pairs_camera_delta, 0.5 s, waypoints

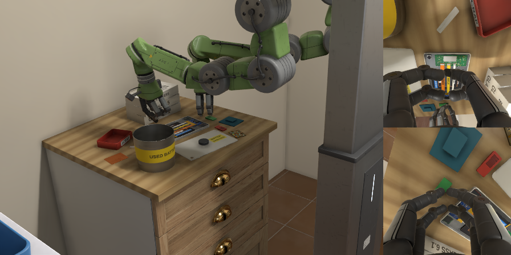R 54 -57 1809, 9 90 42, -14 43 -89, 2, tips 19 -11 144, 18 7 143, -18 8 144, -18 -9 144. L -125 -29 1666, 16 86 49, -64 -29 72, 0, tips 0 0 147, 18 -11 108, -18 -11 108, -18 11 108. Base. Camera 1628, -6 -91 -41

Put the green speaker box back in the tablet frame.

R: position x=+16 y=-4 z=+6 rotation rx=+2.0 ry=+30.8 rz=+16.0 grip=+15 thumb thumb_x=+0 thumb_y=-5 thumb_z=+2 index index_x=+0 index_y=+10 index_z=+4 middle middle_x=+0 middle_y=+9 middle_z=+3 ring ring_x=+0 ring_y=-8 ring_z=+3 | L: position x=+0 y=+0 z=+0 thumb thumb_x=+0 thumb_y=+0 thumb_z=+0 index index_x=+0 index_y=-1 index_z=+1 middle middle_x=+0 middle_y=+0 middle_z=+0 ring ring_x=+0 ring_y=+0 ring_z=+0 | base forward=+0 left=+0 turn_left=+0.0
